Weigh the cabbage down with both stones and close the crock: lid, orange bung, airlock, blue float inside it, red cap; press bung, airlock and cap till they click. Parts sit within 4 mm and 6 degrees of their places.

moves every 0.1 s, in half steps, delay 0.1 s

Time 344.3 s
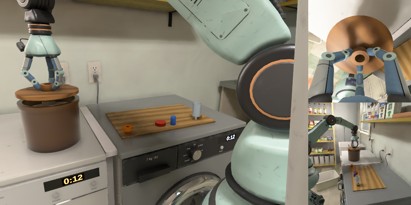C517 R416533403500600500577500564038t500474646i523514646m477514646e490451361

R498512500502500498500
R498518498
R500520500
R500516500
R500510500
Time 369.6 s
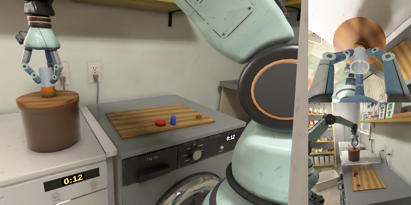C517 R416528403498600501577501564030t500476645i521512645m480511645e491449360

R500540500t500529484i465480474m534481475
R498540500m533481476
R498540502i465480475
R500540502
R500538502
R500524502
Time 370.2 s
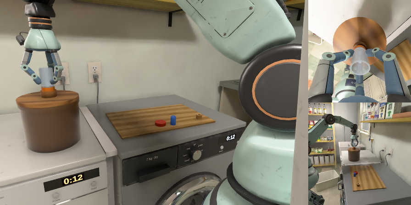C517 R416529403497600502577501564030t500477644i520513644m481511644e491449360

R500510502
R500508500
R500510500
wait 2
R500506500
R500502500t500522490i472483483m526485484
Rt500508497i490494496m510494496
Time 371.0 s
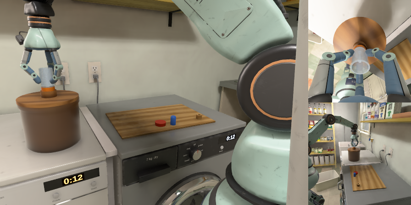C517 R416528403498600501577501564030t500477645i520513645m481511644e491449360

R500502500t500499500i501500500m499500500
Rt500497500i502501500m498501500
Rt500496500i503502500m497502500
hold
hold
Rt500498500i503501500m497502500
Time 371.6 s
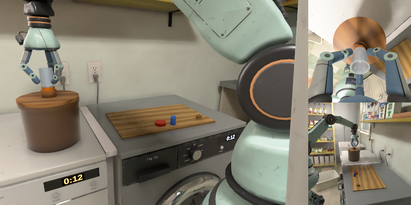C517 R416528403499600501577500564039t500472645i524515645m477513645e491449360

Rt500497501i503501501m496502501
Rt500497501i503501501m496502501
R500498500t500497501m497502501
R500482500m498501501
R500460500i501501500
R500436500
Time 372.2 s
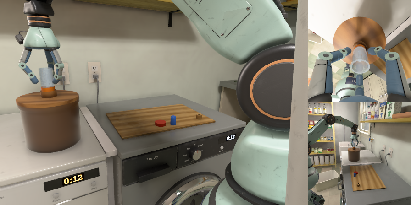C517 R416527403499600501577500564047t500468646i527516646m473516646e491449360

R504424502t500504500i496497500m504498500
R522434509i496497500
R542456515t500504500m504497500
R567484524500498500500i499500500m501499500
R587510532t500507498i490494497m510494497
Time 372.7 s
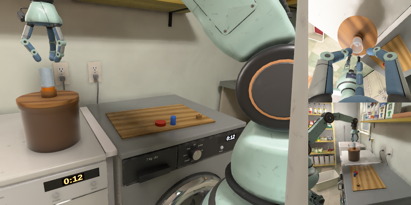C517 R420511404499600501577500564041t500472646i524514646m475514647e496444359

R595528535500498498500t500502500i498499500m502499500
R595536535500498498500t500509497i489493495m512493495
R593542535t500498501i502501501m498501501
R591542532500498500500t500498501i503502501m497502501
R591542532500496498500t500496502
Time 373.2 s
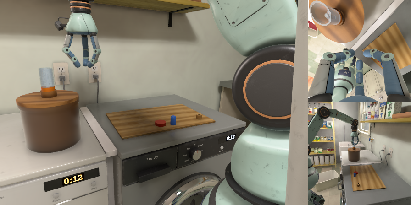C517 R445518414499600501576500565023t500479645i516509644m484509644e510435358

R593544535
R593544535500498498500i501501501
R591542532
R591542532500498500500
R591544534
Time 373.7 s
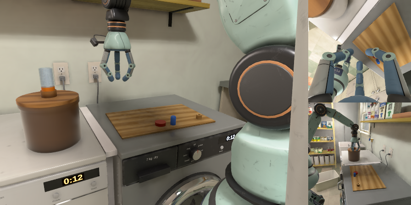C517 R471530423499600501574500567034t500475646i522513646m478512646e519432359

R591544534500498498500
R593544533500498498500
R593544533500496498500
R591544532
R589548534
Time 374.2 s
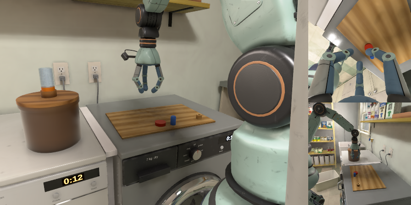C517 R496542432499600500572501569034t500475646i522513647m478513646e525432365

R585554532500498498500
R577560528
R565566522
R542558515500498500500
R520544507
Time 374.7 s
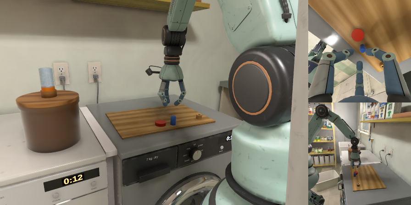C517 R518557440500600500571500570034t500475646i522513647m478513646e530437376

R506524502
R500508500
hold
hold
hold
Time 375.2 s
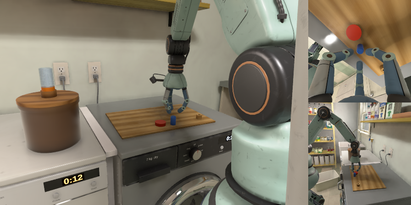C517 R520563441500600500571500571034t500475646i522513647m478513646e530440380

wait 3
R500508500
R500516500
R502526500
R502530500
R500528500
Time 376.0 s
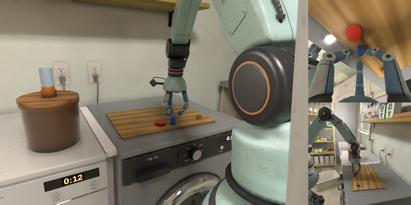C517 R521567441500600500571500571034t500475646i522513647m478513646e530441382

R500520500
R500510500
hold
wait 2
Rt500505500i496497500m503498501
hold
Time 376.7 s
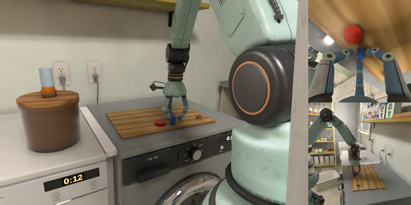C517 R521571441500600500571500571034t500475646i522513647m478513646e529443384

Rt500505500i496497500m504498500
Rt500505500i495497500m505497500
Rt500505500i495498500m505497500
Rt500505500i495497500m505497500
Rt500501500i499499499m502499499
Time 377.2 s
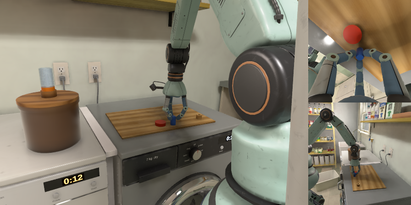C517 R521571441500600500571500571021t500482647i516509647m483510647e529443384

Rt500503498i495497497m506497497
Rt500506497i490495495m510495495
Rm509495495
R500492500
R500478500t500506497i492496496
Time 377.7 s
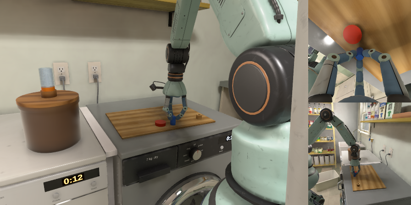C517 R521571441500600500571500571018t500483646i515508646m485509647e529443384

R494458498
R484440494
R468428487
R450422483
R435424478
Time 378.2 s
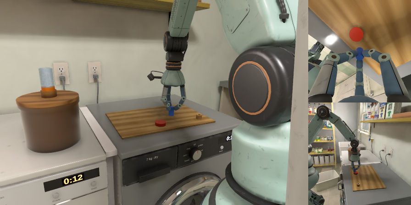C517 R517558440500600500571500571018t500483646i515508646m485509646e529437376

R427430474
R421438470
R417444470
R415448470
R413450470
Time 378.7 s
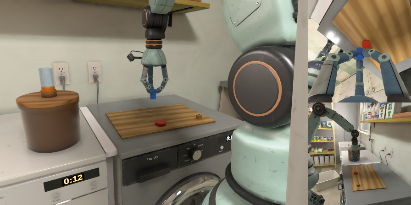C517 R497540432500600500571500571018t500483646i515508646m485509646e526432364

R411454468
R411454468
R411454468
R411456468
R411456468
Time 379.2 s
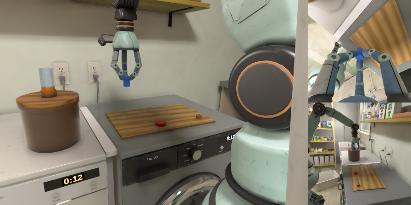C517 R473527423500600500571500571018t500483646i515508646m485509646e520431359

R409456468
R409456468
R409456468
R411456468
R411456468
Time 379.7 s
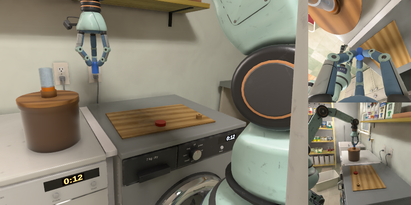C517 R445513413500600500571500571018t500483646i515508646m485509646e509435358

R409458468
R407462467
R413476470
R423494472
R445512480
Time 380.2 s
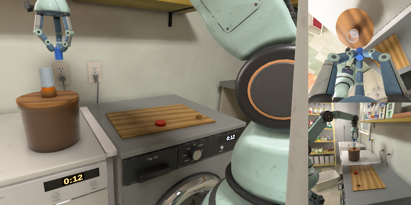C517 R423504405500600500571500571018t500483646i515508646m485509646e497444360

R470524491
R490524498
hold
R500502500
hold
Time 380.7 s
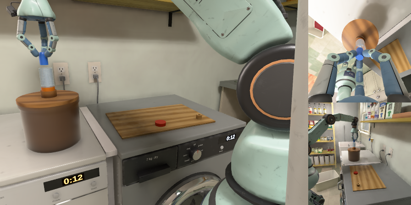C517 R415508402500600500571500571018t500483646i515508646m485509646e491449360

Ri491496496m507495497
R502502500
R502508500502500500500
R502512500
R500516500
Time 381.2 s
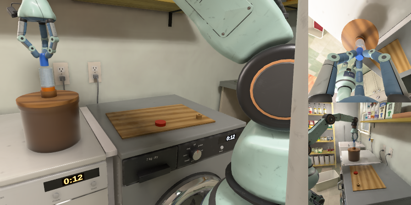C517 R416509402500600500571500571018t500483646i514509646m484508647e491448360

R500522502i492495496m509496496
R500526502
R500524500
R500518498
R500510500
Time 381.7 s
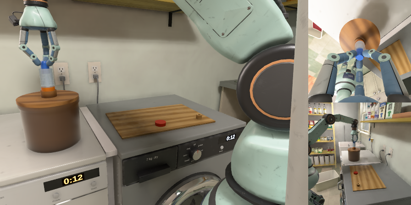C517 R416515403500600500571500571018t500483646i515508646m484509647e492448360

hold
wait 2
Rt500503499i496498498m504498498
Rt500499500i499500500m501500500
Rt500498500i502501500m498501500
Rt500496500i504502500m496502500
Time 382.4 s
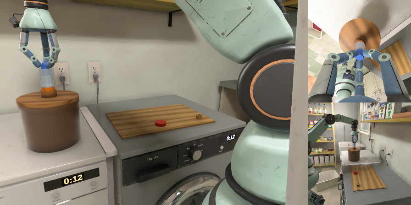C517 R416516403500600500571500571019t500483646i515509647m484509647e492448360

Rt500496500
Rt500497500i503502500
Rt500498500m499501500
hold
R500490500
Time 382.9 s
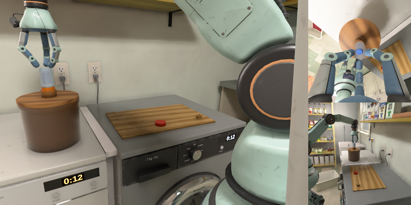C517 R416516403500600500571500571028t500478646i519511647m480511647e492448360

R502472500
R514458506t500488501i510506500m490506500
R536458515t500485501i513507500m488507500
R559478524t500488500
R579506530
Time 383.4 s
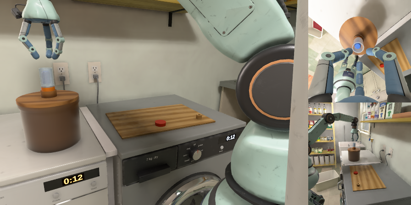C517 R419508404500600500571500571045t500468647i526515647m473515647e494446360

R591530536
R591546536
R589554536
R587558534
R587560534
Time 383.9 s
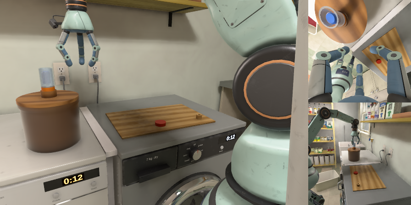C517 R442517413499600500571500571058t500463647i532518647m468518647e508436359

R585562534
R583562534
R583562534
R585562532
R583562532
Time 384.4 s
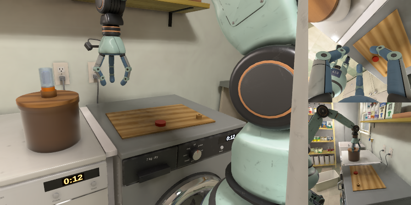C517 R466534423499600500571500571058t500463647i532518647m468518647e516434362

R585562534
R585562534
R583562534
R585562534500500498500
R581564532
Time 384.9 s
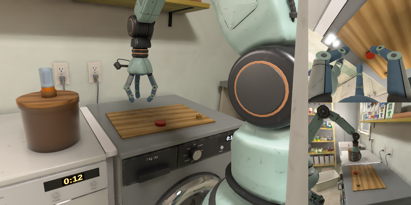C517 R489551432499600500571500571058t500463647i532518647m468518647e520436370

R575566530
R559560524
R538552515
R516534506
R504514502
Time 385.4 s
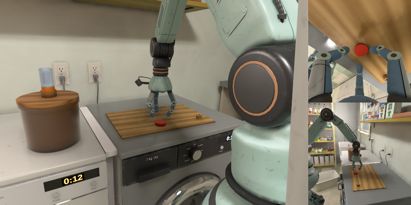C517 R507567439500600500571500571058t500463647i532518647m468518647e524443381

R500502500
hold
hold
R500506500
R502514500
R502524500
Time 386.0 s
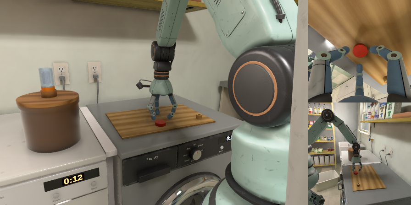C517 R507570440500600500571500571058t500463647i532518647m468518647e523444382

R500528500
R500526500
R500518500
hold
R500502498
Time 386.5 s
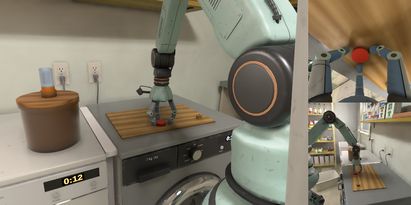C517 R507576440500600500571500571058t500463647i532518647m468518647e522447386

hold
R500500500
Rt500505500i495498500m505497500
hold
Rt500505500i495498500m505497500
